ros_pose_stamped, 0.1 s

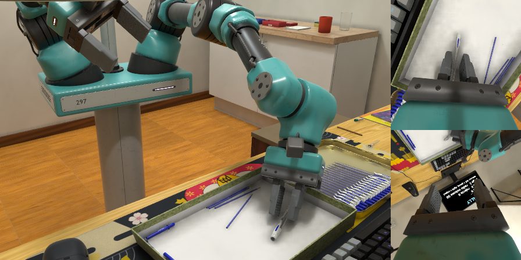R 751 -227 306, 51 56 -65, -37 83 42, 70. L 897 -17 27, 32 -48 -82, -87 -50 -5, 22. Camera 1281 -421 404, -79 47 -39, 51 86 0
right_pose: {position: {x: 0.7509, y: -0.2275, z: 0.3061}, orientation: {x: -0.111, y: 0.902, z: 0.270, w: 0.319}}
right_gripper: {position: 0.0696}
left_pose: {position: {x: 0.8975, y: -0.0167, z: 0.0274}, orientation: {x: 0.821, y: -0.484, z: 0.273, w: 0.132}}
left_gripper: {position: 0.0218}

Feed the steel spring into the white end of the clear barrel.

right_pose: {position: {x: 0.7510, y: -0.2273, z: 0.3058}, orientation: {x: -0.111, y: 0.902, z: 0.270, w: 0.319}}
left_pose: {position: {x: 0.8966, y: -0.0162, z: 0.0304}, orientation: {x: 0.821, y: -0.484, z: 0.273, w: 0.132}}
